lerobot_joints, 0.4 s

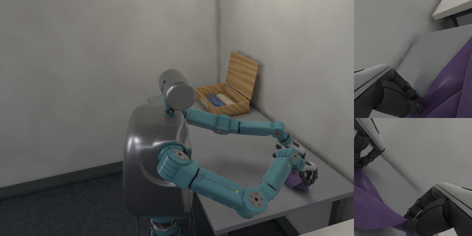R joints 68 20 -57 80 30 -66 37, 663 -90 87, 13 3 -99, 97 22 14, 0, tips 14 42 124, 22 50 125, 2 46 125. L joints 71 7 -46 44 36 -58 12, 708 116 27, -2 1 -100, -97 26 2, 0, tips 15 -40 126, 21 -51 126, 2 -49 125. Torso joints 261. Base. Camera 89 -1090 963, 2 90 -44, 99 -6 -8
{"right_j1.pos": 67.9, "right_j2.pos": 19.7, "right_j3.pos": -57.0, "right_j4.pos": 79.8, "right_j5.pos": 30.4, "right_j6.pos": -65.9, "right_j7.pos": 37.3, "right_grip.pos": 0, "right_thumb_x.pos": 14.0, "right_thumb_y.pos": 41.7, "right_thumb_z.pos": 124.3, "right_index_x.pos": 21.5, "right_index_y.pos": 50.4, "right_index_z.pos": 125.4, "right_middle_x.pos": 2.4, "right_middle_y.pos": 46.4, "right_middle_z.pos": 125.1, "left_j1.pos": 70.7, "left_j2.pos": 6.9, "left_j3.pos": -46.4, "left_j4.pos": 44.5, "left_j5.pos": 35.7, "left_j6.pos": -57.8, "left_j7.pos": 11.5, "left_grip.pos": 0, "left_thumb_x.pos": 14.5, "left_thumb_y.pos": -39.7, "left_thumb_z.pos": 125.5, "left_index_x.pos": 20.7, "left_index_y.pos": -51.1, "left_index_z.pos": 125.9, "left_middle_x.pos": 2.4, "left_middle_y.pos": -48.7, "left_middle_z.pos": 125.2, "t1.pos": 260.8, "forward.pos": 0.0, "left.pos": 0.0, "turn_left.pos": 0.0}

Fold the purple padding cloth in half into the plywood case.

{"right_j1.pos": 68.7, "right_j2.pos": 18.9, "right_j3.pos": -56.9, "right_j4.pos": 79.1, "right_j5.pos": 30.0, "right_j6.pos": -68.1, "right_j7.pos": 38.5, "right_grip.pos": 0, "right_thumb_x.pos": 18.5, "right_thumb_y.pos": 70.4, "right_thumb_z.pos": 110.4, "right_index_x.pos": 19.6, "right_index_y.pos": 32.6, "right_index_z.pos": 116.8, "right_middle_x.pos": 4.6, "right_middle_y.pos": 36.9, "right_middle_z.pos": 119.5, "left_j1.pos": 69.9, "left_j2.pos": 11.3, "left_j3.pos": -45.5, "left_j4.pos": 57.3, "left_j5.pos": 34.4, "left_j6.pos": -66.2, "left_j7.pos": 17.2, "left_grip.pos": 0, "left_thumb_x.pos": 18.5, "left_thumb_y.pos": -72.7, "left_thumb_z.pos": 110.5, "left_index_x.pos": 19.1, "left_index_y.pos": -29.7, "left_index_z.pos": 115.8, "left_middle_x.pos": 4.8, "left_middle_y.pos": -39.3, "left_middle_z.pos": 120.0, "t1.pos": 261.0, "forward.pos": -0.1, "left.pos": 0.0, "turn_left.pos": 0.0}
